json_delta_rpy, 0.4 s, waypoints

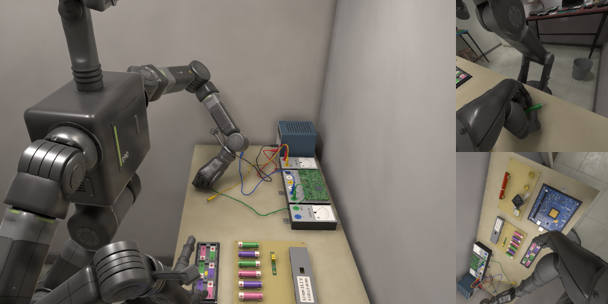R 301 -264 252, 19 94 -29, 23 -33 -92, 96, tips 15 -12 123, 21 106 124, 4 106 125, -13 107 122, -28 104 102. L 165 343 5, -34 21 -91, 52 85 0, 9, tips 18 -30 107, 18 -65 108, 6 -43 74, -10 -40 66, -22 -39 59. Base. Camera 441 -748 835, -13 84 -52, 99 16 1

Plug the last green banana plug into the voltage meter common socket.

{"right": {"position": {"x": 0.3, "y": -0.4, "z": -0.2}}, "left": {"position": {"x": -0.7, "y": 1.1, "z": -6.6}, "rotation": {"roll": 0.0, "pitch": 0.2, "yaw": 0.7}, "thumb": {"thumb_x": 0.0, "thumb_y": 0.1, "thumb_z": 0.0}, "index": {"index_x": 0.0, "index_y": 0.3, "index_z": 0.0}, "middle": {"middle_x": 0.0, "middle_y": -0.4, "middle_z": -0.1}, "ring": {"ring_x": 0.0, "ring_y": -0.1, "ring_z": 0.1}, "little": {"little_x": 0.2, "little_y": -0.8, "little_z": -0.1}}}
